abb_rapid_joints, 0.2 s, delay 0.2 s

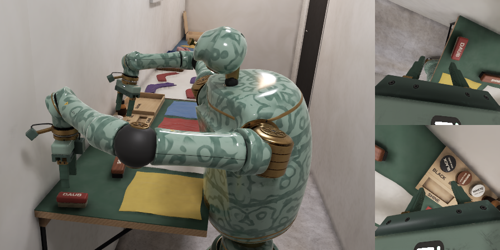R joints 76 108 -62 111 125 -92 0, 376 -545 135, 19 2 -98, 53 -84 9, 65. L joints 112 9 -93 72 135 -111 86, 568 20 146, -1 0 -100, -22 -98 0, 61. Torso joints 224. Base. Camera 494 976 674, -24 -90 -36, -97 23 6
T_ROB_R: MoveAbsJ [75.7,107.6,-62.4,111.2,125.4,-92.0,0.1], vmax, fine, tool0;
T_ROB_R: g_MoveTo 65.3;
T_ROB_L: MoveAbsJ [111.5,9.2,-92.8,72.1,134.8,-111.5,86.5], vmax, fine, tool0;
T_ROB_L: g_MoveTo 61.0;
Set_torso [223.7];
Set_base [0.0,0.0,0.0];

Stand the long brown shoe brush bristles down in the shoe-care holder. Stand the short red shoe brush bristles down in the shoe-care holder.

T_ROB_R: MoveAbsJ [74.7,101.2,-58.6,121.9,126.0,-99.3,3.4], vmax, fine, tool0;
T_ROB_L: MoveAbsJ [109.6,2.8,-92.9,65.7,132.5,-109.9,85.6], vmax, fine, tool0;
Set_torso [222.5];
